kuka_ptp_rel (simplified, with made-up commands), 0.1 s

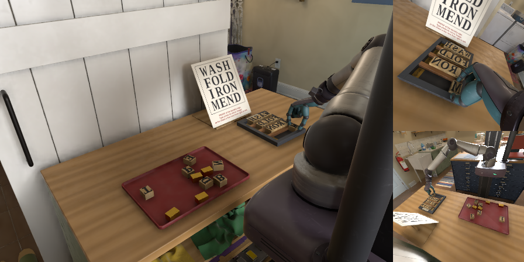R joints 76 74 30 56 13 48 -70, 459 -483 35, 0 24 -97, 100 -4 -1, 22, tips 16 21 124, 16 72 125, 6 45 63, -10 43 56, -22 42 51. Torso joints 747. Base. Camera -162 501 636, 70 -52 -49, -62 -79 -3

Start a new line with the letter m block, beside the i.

GRIP(28.2)
SET_thumb({thumb_x -0.5, thumb_y -1.2, thumb_z -0.2})
SET_index({index_x -0.6, index_y 2.8, index_z 0.3})
